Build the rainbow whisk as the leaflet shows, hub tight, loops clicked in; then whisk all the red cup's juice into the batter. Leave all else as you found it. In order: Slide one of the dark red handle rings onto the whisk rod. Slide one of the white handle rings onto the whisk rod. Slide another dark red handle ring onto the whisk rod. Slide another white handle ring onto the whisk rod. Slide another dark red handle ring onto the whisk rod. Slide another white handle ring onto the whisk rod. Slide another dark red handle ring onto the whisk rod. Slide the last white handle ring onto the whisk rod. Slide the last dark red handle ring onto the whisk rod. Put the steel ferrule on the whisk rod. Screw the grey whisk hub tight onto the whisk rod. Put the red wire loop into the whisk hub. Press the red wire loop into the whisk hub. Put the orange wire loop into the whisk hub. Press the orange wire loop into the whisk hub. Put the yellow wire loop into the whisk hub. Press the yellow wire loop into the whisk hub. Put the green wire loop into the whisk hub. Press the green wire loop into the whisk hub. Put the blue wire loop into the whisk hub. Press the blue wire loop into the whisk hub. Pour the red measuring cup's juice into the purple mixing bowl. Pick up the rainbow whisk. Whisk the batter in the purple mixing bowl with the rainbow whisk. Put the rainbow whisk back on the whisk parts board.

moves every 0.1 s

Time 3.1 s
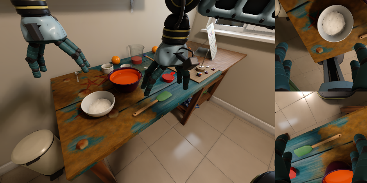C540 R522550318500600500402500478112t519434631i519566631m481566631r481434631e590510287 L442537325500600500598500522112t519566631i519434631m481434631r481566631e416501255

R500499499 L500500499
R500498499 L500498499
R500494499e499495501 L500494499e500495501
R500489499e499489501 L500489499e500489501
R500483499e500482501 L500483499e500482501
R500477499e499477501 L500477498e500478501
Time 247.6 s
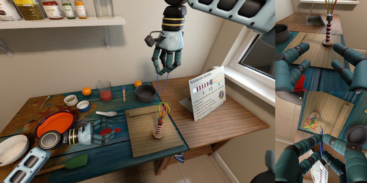C540 R526546338500600501448499585000t519495631i519509631m481507632r481493631e584513294 L468612316590526535536500407040t518528631i519472631m481472631r481528631e396606224

hold
Rt500503499i500494497m500494498r500507497
hold
R502500497
R506500489
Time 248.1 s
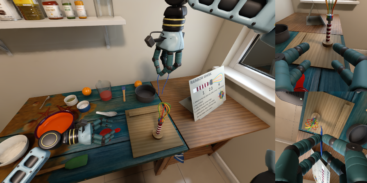C540 R526547338500600500449500586000t519494631i519509631m481508632r481493631e585513294 L468613316590526535536500407040t518528631i519472631m481472631r481528631e396606223

R510499482
R512499476
R513499477
R509502484
R505505492
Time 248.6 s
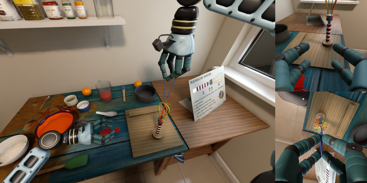C540 R530547330500600501449500586000t519494631i519509631m481508632r481493631e592515291 L468612316590526535536500407040t518528631i519472631m481472631r481528631e396606224

R501512497
R501521499499500501500e506506500
R501531499
R502539499500500501500
R502543499501500501500
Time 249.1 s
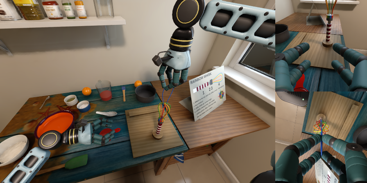C540 R531559329500600500449500586000t519494631i519509631m481508632r481493631e595518291 L468612316590526535536500407040t518528631i519472631m481472631r481528631e396606224

R502543499
R502537499500500501500e508512502
R501529498500500501500
R501517498
hold
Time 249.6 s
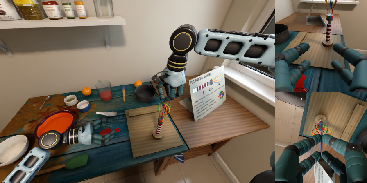C540 R531573329498600500449499586000t519494631i519509631m481508632r481493631e599523292 L468612316590526535536500407040t518528631i519472631m481472631r481528631e396606224

R500501499
hold
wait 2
R500506499
R499512499500500499500
R499515499
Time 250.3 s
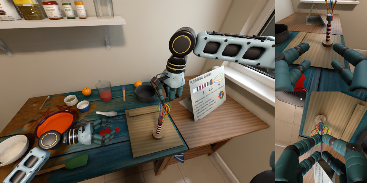C540 R531575329499600500449499586000t519494631i519509631m481508632r481493631e599524292 L468612316590526535536500407040t518528631i519472631m481472631r481528631e396606224

R499513500
R500511499
R500509499
R500506499
hold
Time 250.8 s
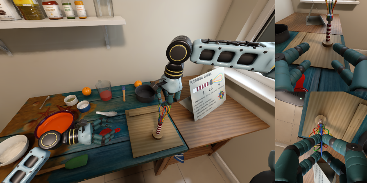C540 R531580330499600500449500586000t519494631i519509631m481508632r481493631e599525293 L468612316590526535536500407040t518528631i519472631m481472631r481528631e396606224

hold
hold
Rt500502499i500498499m500497498r500503498
R501499499t500501500i500501500m500499500r500499500
Rt500498500i500502500m500502500r500498500
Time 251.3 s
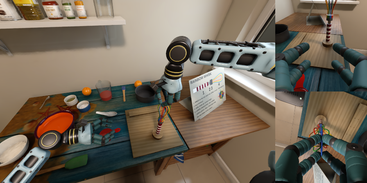C540 R531580330499600500449499586000t519494631i519510631m481508632r481492631e599526293 L468612316590526535536500407040t518528631i519472631m481472631r481528631e396606224

Rt500495500i500504500m500504500r500496500
Rt500488500i500510500m500511499r500490500
Rt500478500i500522500m500521499r500479500
Rt500476500i500524500m500524499r500476500
Ri500516500m500517499
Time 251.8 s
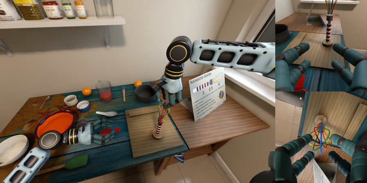C540 R531580330499600500449499586038t519473632i519528631m481526632r481475632e599526293 L468612316590526535536500407040t518528631i519472631m481472631r481528631e396606224

Ri500507500
hold
hold
hold
R500506499
R500518499
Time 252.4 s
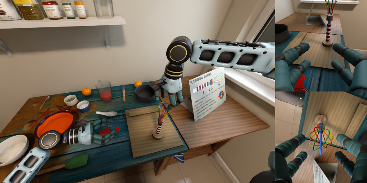C540 R531581330499600500449499586053t519465631i519535631m481535631r481465631e599526293 L468612316590526535536500407040t518528631i519472631m481472631r481528631e396606224

R500528499500490499500e499505504
R500530499501473499500
R500526499501455499500
R500519499500444500500
R500515499500438500500e501512505
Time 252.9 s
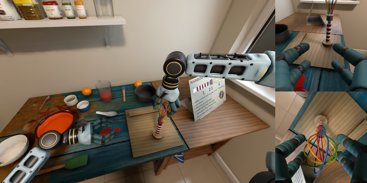C540 R531592330500600501416500555053t519465631i519535631m481535631r481465631e599530295 L468612316590526535536500407040t518528631i519472631m481472631r481528631e396606224

R501513498500435500500e501509503
R500512499500435500500e501507503
R500511499500436500500e501508503
R500512499500447500500e501508503
R500515499500465500500e500507503
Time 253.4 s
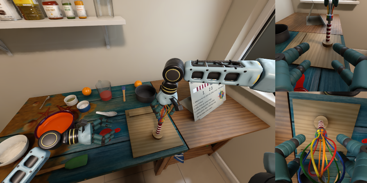C540 R531598330500600500407500463053t519465631i519535631m481535631r481465631e600534297 L468612316590526535536500407040t518528631i519472631m481472631r481528631e396606224

R500518499500483500500
R500519499
R501517498
hold
hold
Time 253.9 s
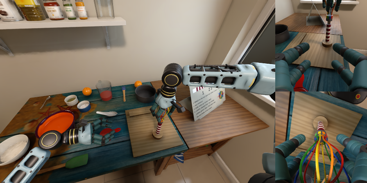C540 R531602331499600501414500449053t519465631i519535631m481535631r481465631e600536299 L468612316590525535536500407040t518528631i519472631m481472631r481528631e396606225

hold
R502503501 L496505506497498506500t500507500i500494500m500494500r500506500
R502490501 L490509510494496513500t500519500i500482500m500482500r500518500
R502469501 L485507515490496523500t500524500i500475500m500475500r500525500
R501448500500500500500e500482493 L481501516487497531500i500480500m500480500r500520500
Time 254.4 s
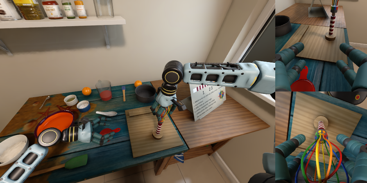C540 R531598330500600500414499449053t519465631i519535631m481535631r481465631e600535297 L465615318585540536539499408070t518544631i519458632m481458631r481542631e392602227

R500434497e498477492 L479498515484498536500
R503433496e498478491 L479499515483498538500
R521448494500504500500 L481505515483498539500
R541467491500507500500 L485513514483498539500
R558486487500510500500 L491523511483498539500
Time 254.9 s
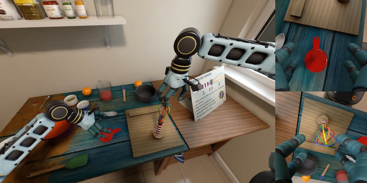C540 R537574328499600501412500452053t519465631i519535631m481535631r481465631e604529290 L456618325547585521542499409090t518553631i519447631m481447631r481553631e392592251

R565498483499511500500 L496531507483499538500
R566508480499511499500 L499533504485500534500
R563516477499510499500 L500530502487500528500
R559524475500510499500 L500520500492500518500
R555529473500509499500
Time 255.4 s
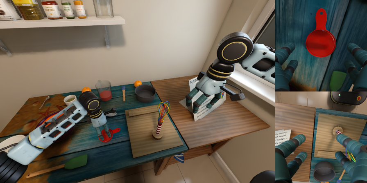C540 R565577320498600501406499466053t519465631i519535631m481535631r481465631e620547272 L453631327502600501543500410090t518553631i519447631m481447631r481553631e404588268

R552532471499509499500
R548531472499508499500
R540527477499507498500
R530520482499505498500e501521466
R517512489e501509478
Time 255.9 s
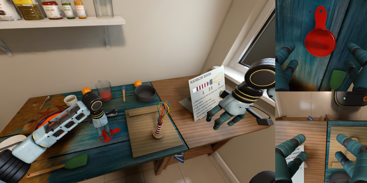C540 R584590310499600500403499476053t519465631i519535631m481535631r481465631e624566252 L453632327500600500543500410090t518553631i519447631m481447631r481553631e405588269

R507505494500502499500
hold
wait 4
R499499499
hold
hold
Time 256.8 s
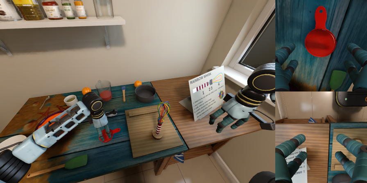C540 R587592309500600500403500477053t519465631i519535631m481535631r481465631e624567249 L453632327500600500543500410090t518553631i519447631m481447631r481553631e405589269

L499510500
L498520500
L498528500
L498531500
L499529499500501500500
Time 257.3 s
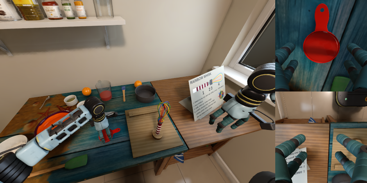C540 R587592309500600500403500478053t519465631i519535631m481535631r481465631e624567249 L453641328500600500543500410090t518553631i519447631m481447631r481553631e406591267

L499526499
L500522499
L499519499
L500512499
L499506499
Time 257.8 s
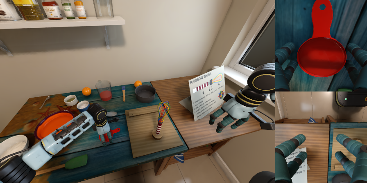C540 R587592309500600500403500478053t519465631i519535631m481535631r481465631e624567249 L453651328500600500542500409090t518553631i519447631m481447631r481553631e407594266

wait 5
L499499499
hold
hold
L499499499t500494500i500504500m500505500r500495500
hold
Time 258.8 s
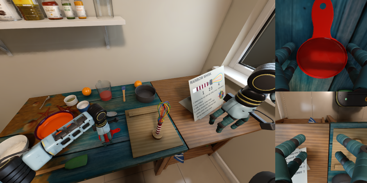C540 R587592309500600500403500478053t519465631i519535631m481535631r481465631e624567249 L453651328500600500542500409086t518550631i519448631m481449631r481552631e407594266

Lt500494500i500504500m500505500r500495500
Lt500494500i500504500m500505500r500495500
Lt500494500i500504500m500505500r500495500
Lt500494500i500504500m500505500r500495500
Lt500494500i500504500m500505500r500495500
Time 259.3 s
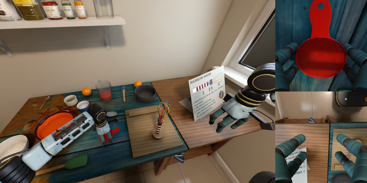C540 R587592309500600500403500478053t519465631i519535631m481535631r481465631e624567249 L453651328500600500542500409072t518541631i519454631m481456631r481545631e407594266

Lt500494500i500504500m500505500r500495500
Lt500500501i500504500m500501500r500495500
Lt500501500i500504500r500495500
Li500504500r500495500
Lt500498500i500502500m500503500r500497500
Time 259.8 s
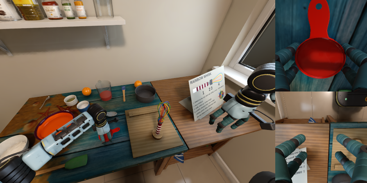C540 R587592309500600500403500477053t519465631i519535631m481535631r481465631e624567249 L453651328500600500542500409067t518541631i519457631m481456631r481540631e407594266

Lt500494500i500507500m500509500r500492500
Lt500491499i500513499m500515499r500487499
Lt500491499i500514499m500516499r500485498
hold
L500498498t500490499i500515499m500516499r500484498
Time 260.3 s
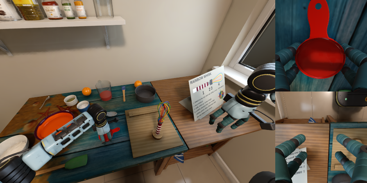C540 R587592309500600500403500478053t519465631i519535631m481535631r481465631e624567249 L453651328500600500542500409062t518538631i519459631m481458631r481538631e407594266

L500497498
L500495498t500490499m500517499
L500494499500499500500
L500494499
L499494499
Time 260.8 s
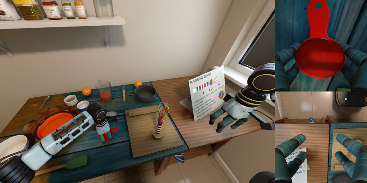C540 R587592309500600500403500478053t519465631i519535631m481535631r481465631e624567249 L453649327500600500543500410062t518538631i519460631m481459631r481538631e407594266

L499494499
L499494499
hold
hold
hold
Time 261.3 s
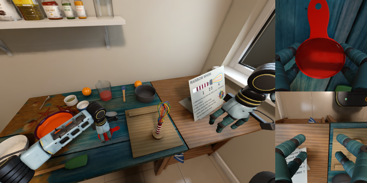C540 R587592309500600500403500478053t519465631i519535631m481535631r481465631e624567249 L453648327500600500543500410062t518538631i519460631m481459631r481538631e407594266

hold
hold
hold
L500498499
L499497499
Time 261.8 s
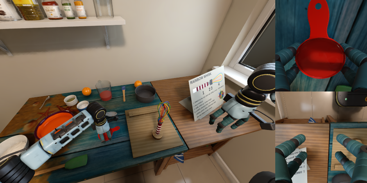C540 R587592309500600500403500478053t519465631i519535631m481535631r481465631e624567249 L453648327500600500543500410062t518538631i519460631m481459631r481538631e407594266

L499495499
L499493499
L499491499
L498489499500499500500
L498487499
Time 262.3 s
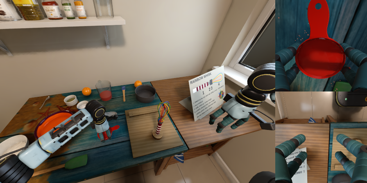C540 R587592309500600500403500478053t519465631i519535631m481535631r481465631e624567249 L453644327500600500543500410062t518538631i519460631m481459631r481538631e406593267

L498484499500498499500
L498481499
L497479500500498500500
L497476500501498500500
L496474500501497500500
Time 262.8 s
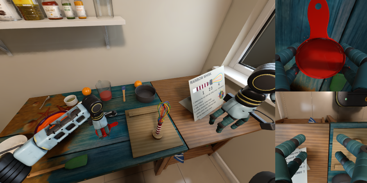C540 R587592309500600500403500478053t519465631i519535631m481535631r481465631e624567249 L452636328500600500546500411062t518538631i519460631m481459631r481538631e405591267

L494473500500497500500
L491473501500496500500e494488505
L487473502500495500500
L481477503500493500500
L475481505500493500500e489486499
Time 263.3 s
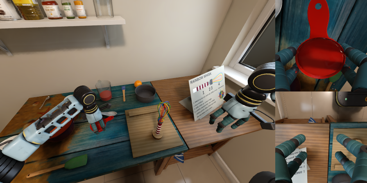C540 R587591309500600500403500478053t519465631i519535631m481535631r481465631e624567249 L446624329500600500553500415062t518538631i519460631m481459631r481538631e402586268

L471487506500492500500e486483498
L469492506500492500500e486485496
L468495506500491500500
L468498506500492500500
L468499506500492500500
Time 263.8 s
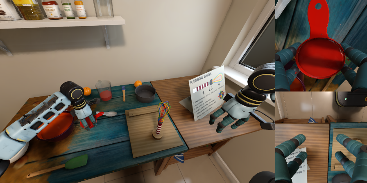C540 R587592309500600500403500477053t519465631i519535631m481535631r481465631e624567249 L433622332501600500563500422062t518538631i519460631m481459631r481538631e396581266

L468499506500492500500
L468499506500491501500
L468499506501491501500
L468499506501492500500
L468499506501492500500
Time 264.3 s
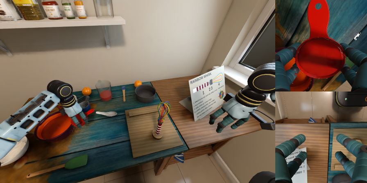C540 R587592309500600500403500478053t519465631i519535631m481535631r481465631e624567249 L419622336501600500573500431062t518538631i519460631m481459631r481538631e393579264

L468499506500492500500
L468499507500492501500
L468499507500492501500
L468499506500492500500
L468499506500492500500
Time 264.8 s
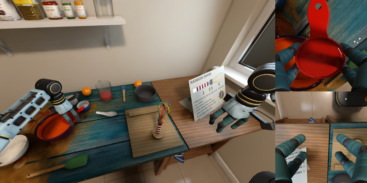C540 R587592309500600500403500478053t519465631i519535631m481535631r481465631e624567249 L404622339501600500581499441061t518538631i519460631m481459631r481538631e392577264

L468499506501491500500
L469499506501492501500
L470499505501492501500
L471499505500492501500
L472500505500493500500
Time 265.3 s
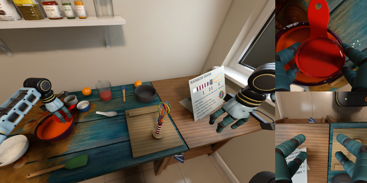C540 R587592309500600500403500478053t519465631i519535631m481535631r481465631e624567249 L391622342500600500588500452061t518538631i519460631m481459631r481538631e393575265

L475503505500494500500
L479507504501495501500
L485511503501496501500
L491515501
L496515500
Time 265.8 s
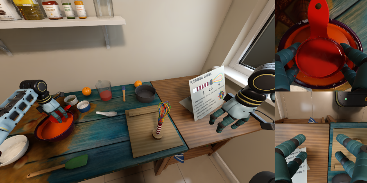C540 R587592309500600500403500478053t519465631i519535631m481535631r481465631e624567249 L383627344500600501590500457061t518538631i519460631m481459631r481538631e395574268

L499514499500499500500
L500512499
L500509499
L500507498
L500504498
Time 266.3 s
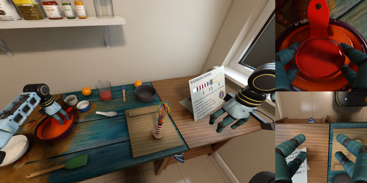C540 R587592309500600500403500478053t519465631i519535631m481535631r481465631e624567249 L383632344500600500591500458061t518538631i519460631m481459631r481538631e396576268

L500503499
L500501499
hold
hold
hold
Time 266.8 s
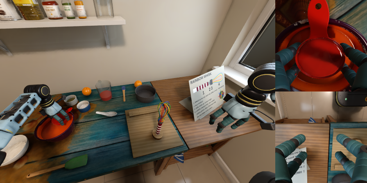C540 R587592309500600500403500478053t519465631i519535631m481535631r481465631e624567249 L383632344500600500591500458061t518538631i519460631m481459631r481538631e396576268

hold
hold
hold
hold
hold
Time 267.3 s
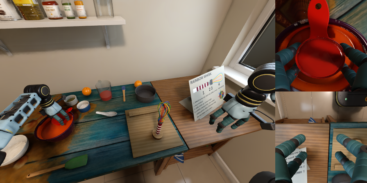C540 R587592309500600500403500478053t519465631i519535631m481535631r481465631e624567249 L383632344500600500591500458061t518538631i519460631m481459631r481538631e396576268

L500499499501500500500
L500499499502500499500
L500499498503500499500
L500499498504500498500
L500499498504500498500
